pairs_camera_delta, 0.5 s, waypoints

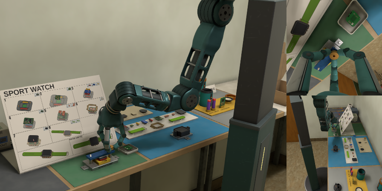R -125 193 1403, -4 95 32, 77 23 -60, 21, tips 0 -19 151, 16 9 151, -16 9 151. Base. Camera 694, 5 -95 -32

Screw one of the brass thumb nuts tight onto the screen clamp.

position x=-1 y=+0 z=+0 rotation rx=+0.5 ry=-6.9 rz=-2.3 grip=+2 thumb thumb_x=+0 thumb_y=-1 thumb_z=+0 index index_x=+1 index_y=+0 index_z=+0 middle middle_x=-1 middle_y=+1 middle_z=+1
